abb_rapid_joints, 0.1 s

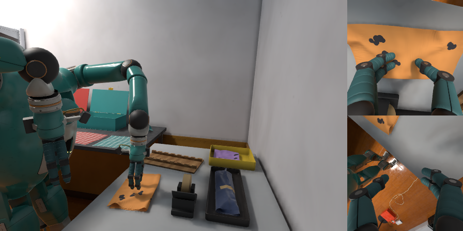R joints 109 102 -103 119 114 -70 83, 360 -340 201, -1 21 -98, 64 -75 -16, 70, tips 0 -44 145, 12 43 146, -12 43 147. L joints 113 18 -117 78 -63 51 163, 456 -38 34, 0 -1 -100, -6 100 -1, 42, tips 0 30 146, 12 -29 147, -12 -29 147. Torso joints 478. Base. Camera 694 -787 420, -15 97 -17, 99 16 5
T_ROB_R: MoveAbsJ [108.8,101.7,-102.5,119.5,113.6,-70.5,82.7], vmax, fine, tool0;
T_ROB_R: g_MoveTo 69.6;
T_ROB_R: Set_thumb [0.0,-44.1,145.4];
T_ROB_R: Set_index [11.5,42.6,146.4];
T_ROB_R: Set_middle [-11.5,42.6,146.8];
T_ROB_L: MoveAbsJ [112.5,17.8,-117.3,78.3,-63.5,50.7,163.2], vmax, fine, tool0;
T_ROB_L: g_MoveTo 41.8;
T_ROB_L: Set_thumb [0.0,29.9,145.5];
T_ROB_L: Set_index [11.5,-28.9,146.7];
T_ROB_L: Set_middle [-11.5,-29.0,146.5];
Set_torso [477.6];
Set_base [0.0,0.0,0.0];

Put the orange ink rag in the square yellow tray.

T_ROB_R: g_MoveTo 70.3;
T_ROB_R: Set_thumb [0.0,-43.6,145.2];
T_ROB_R: Set_index [11.5,43.3,146.2];
T_ROB_R: Set_middle [-11.5,43.3,146.6];
T_ROB_L: MoveAbsJ [111.8,17.2,-117.6,77.5,-63.8,50.3,163.0], vmax, fine, tool0;
T_ROB_L: Set_thumb [0.0,30.0,145.5];
T_ROB_L: Set_index [11.5,-29.0,146.7];
T_ROB_L: Set_middle [-11.5,-29.2,146.4];
Set_base [0.2,0.1,0.0];
